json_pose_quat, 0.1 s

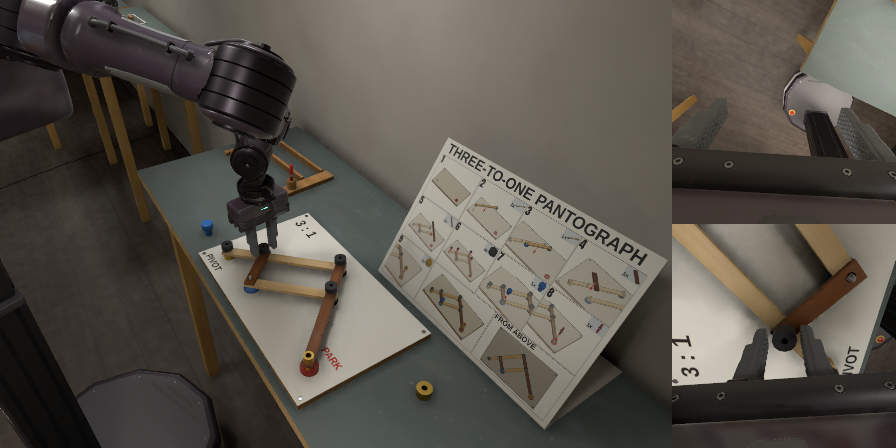R 311 -322 56, 0 0 -100, -98 22 0, 32. L 429 292 354, 0 0 -100, 0 -100 0, 110. Base. Camera -227 -935 704, 63 50 -60, 61 -79 -1
{"right": {"position": [0.311, -0.322, 0.056], "rotation": [0.001, -0.624, 0.781, -0.002], "gripper": 0.032}, "left": {"position": [0.429, 0.292, 0.354], "rotation": [0.000, 1.000, 0.000, -0.001], "gripper": 0.110}, "base": [0.000, 0.000, 0.000]}

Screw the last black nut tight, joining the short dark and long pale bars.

{"right": {"position": [0.311, -0.322, 0.057], "rotation": [0.001, -0.623, 0.782, -0.001], "gripper": 0.017}, "left": {"position": [0.429, 0.292, 0.355]}}
